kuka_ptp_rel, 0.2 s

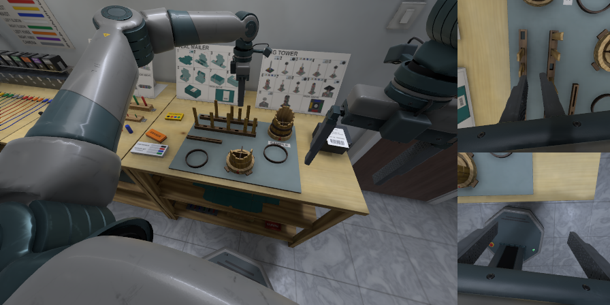R joints 108 35 -75 130 -62 99 -81, 399 -130 244, 0 0 -100, 0 -100 0, 128. L joints 107 29 -106 75 107 -87 -27, 712 209 153, -1 -1 -100, -94 -34 1, 22. Torso joints 599. Base. Camera 128 29 520, 60 24 -76, 37 -93 0

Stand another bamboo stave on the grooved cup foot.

R: PTP_REL {A1 0.04, A2 -0.01, A3 0.02, A4 0.11, A5 0.03, A6 -0.04, A7 0.11}
L: PTP_REL {A1 -1.21, A2 -0.30, A3 1.80, A4 -2.60, A5 -1.51, A6 -1.06, A7 -5.98}
